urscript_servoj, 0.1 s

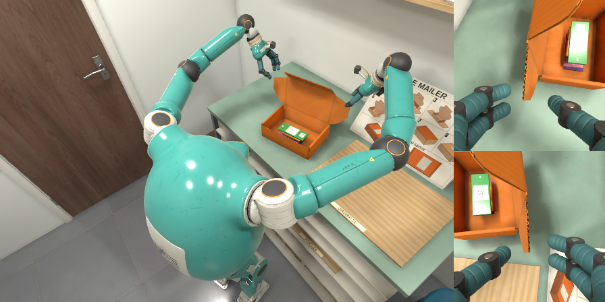R joints 90 53 -54 62 -75 86 -147, 611 -182 242, 14 46 -88, 99 -10 11, 40, tips 0 -29 146, 12 28 147, -12 28 146. L joints 86 50 -43 63 -84 92 -145, 610 185 240, 15 -44 -88, -99 -10 -12, 40, tips 0 29 146, 12 -28 147, -12 -28 147. Torso joints 482. Base. Camera -281 -439 979, 43 50 -75, 65 -75 -12
servoj([1.5793, 0.9295, -0.9456, 1.0737, -1.3069, 1.5050, -2.5573]) # right
rq_move(175) # right
set_thumb([0.000, -0.029, 0.146]) # right
set_index([0.012, 0.028, 0.147]) # right
set_middle([-0.012, 0.028, 0.146]) # right
servoj([1.5006, 0.8810, -0.7511, 1.0974, -1.4725, 1.5981, -2.5272]) # left
rq_move(174) # left
set_thumb([0.000, 0.029, 0.146]) # left
set_index([0.012, -0.028, 0.147]) # left
set_middle([-0.012, -0.028, 0.147]) # left
set_torso([0.482])
set_base([0.000, 0.000, 0.0000])

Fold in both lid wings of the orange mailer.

servoj([1.5698, 0.9310, -0.9469, 1.0914, -1.3139, 1.4890, -2.5494]) # right
set_middle([-0.012, 0.027, 0.146]) # right
servoj([1.4933, 0.8771, -0.7529, 1.1020, -1.4759, 1.5883, -2.5237]) # left
